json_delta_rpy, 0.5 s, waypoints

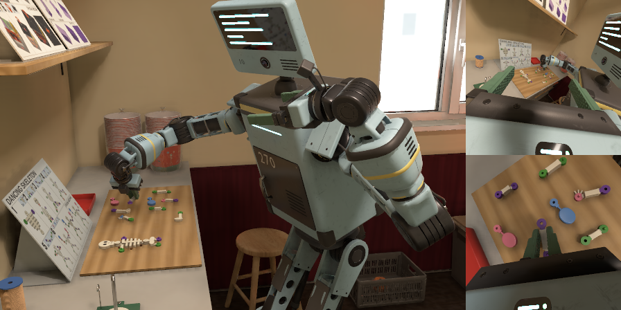R 414 -557 877, -38 -45 -81, -76 64 0, 15. L 334 336 1354, 30 -94 -16, -90 -33 27, 110. Base. Camera 867 1186 1528, -44 -86 -27, -89 46 -2

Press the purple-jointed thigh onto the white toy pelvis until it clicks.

{"right": {"position": {"x": -0.8, "y": 61.1, "z": 6.4}, "rotation": {"roll": 0.2, "pitch": 0.0, "yaw": 34.2}, "grip": 0.00}, "left": {"position": {"x": -0.1, "y": 0.0, "z": 0.1}}}
